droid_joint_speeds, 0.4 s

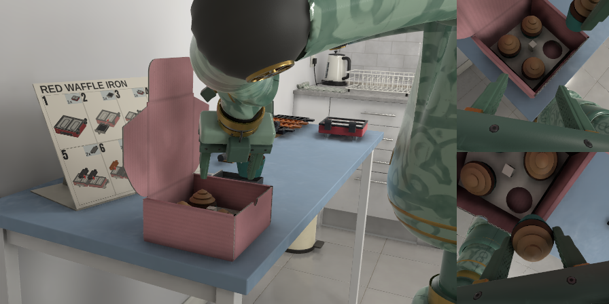R joints 81 18 -96 92 -131 101 -1, 427 -50 148, -5 -4 -100, 72 -70 -1, 56. L joints 72 58 -96 128 65 -52 -143, 394 132 166, 34 -49 -80, -84 -55 -2, 69. Torso joints 442. Base. Camera 65 852 391, 40 -88 -24, -91 -42 3

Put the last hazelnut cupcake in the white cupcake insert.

[0.00, -0.27, 0.00, -0.20, 0.01, 0.03, 0.06, 0.50, 0.00, 0.00, 0.00, 0.00, -0.01, 0.00, 0.00, 0.37, 0.000, 0.000, 0.000, 0.000]
